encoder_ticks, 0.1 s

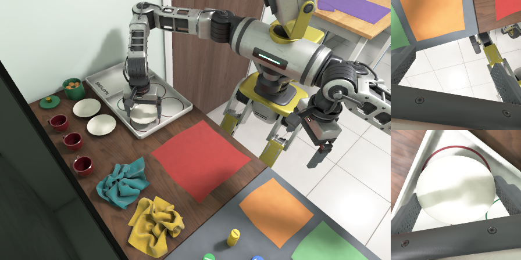R joints 84 70 -90 114 86 -85 8, 389 -306 44, 0 0 -100, 59 -80 0, 103. L joints 102 60 -71 129 114 -109 34, 303 218 222, 0 0 -100, -63 -78 0, 110. Torso joints 317. Base. Camera 813 236 750, -53 -38 -76, -63 78 5
2999,2841,1025,3348,3023,1077,2142,103,3213,2735,1236,3513,3348,813,2440,110,317,0,0,2048

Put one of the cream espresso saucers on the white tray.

2981,2838,1018,3343,3008,1096,2142,99,3213,2735,1236,3513,3348,813,2440,110,317,0,0,2048
